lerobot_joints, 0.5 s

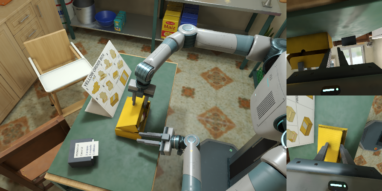R joints 87 10 -90 79 83 -87 -21, 674 16 144, 9 -1 -100, -100 0 -9, 50. L joints 53 45 -94 128 -24 -84 96, 623 185 97, 96 -2 -29, 2 100 -1, 26. Torso joints 737. Base. Camera 524 606 1004, 13 -60 -79, -97 -24 2
{"right_j1.pos": 87.4, "right_j2.pos": 10.5, "right_j3.pos": -90.4, "right_j4.pos": 79.4, "right_j5.pos": 82.8, "right_j6.pos": -87.2, "right_j7.pos": -20.9, "right_grip.pos": 39, "left_j1.pos": 52.9, "left_j2.pos": 44.9, "left_j3.pos": -94.4, "left_j4.pos": 128.1, "left_j5.pos": -23.9, "left_j6.pos": -83.8, "left_j7.pos": 95.6, "left_grip.pos": 20, "t1.pos": 737.3, "forward.pos": 0.0, "left.pos": 0.0, "turn_left.pos": 0.0}

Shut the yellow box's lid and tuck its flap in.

{"right_j1.pos": 86.1, "right_j2.pos": 12.7, "right_j3.pos": -94.3, "right_j4.pos": 90.1, "right_j5.pos": 74.4, "right_j6.pos": -82.7, "right_j7.pos": -11.1, "right_grip.pos": 35, "left_j1.pos": 52.9, "left_j2.pos": 44.9, "left_j3.pos": -94.5, "left_j4.pos": 127.9, "left_j5.pos": -23.7, "left_j6.pos": -83.7, "left_j7.pos": 95.6, "left_grip.pos": 20, "t1.pos": 738.2, "forward.pos": 0.0, "left.pos": 0.1, "turn_left.pos": 0.0}
